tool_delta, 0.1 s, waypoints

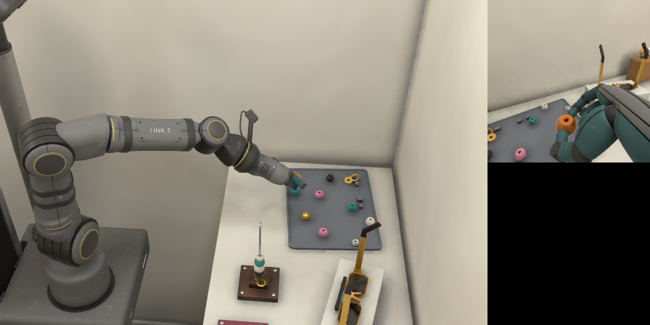R 109 883 988, 55 71 44, 63 -1 -78, 12, tips 14 22 91, 15 55 92, 6 37 53. Base. Camera 1824, 0 65 76, 100 0 0

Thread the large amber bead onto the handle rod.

R480541416487500513488t500504498i501493497m500500500 B500500500
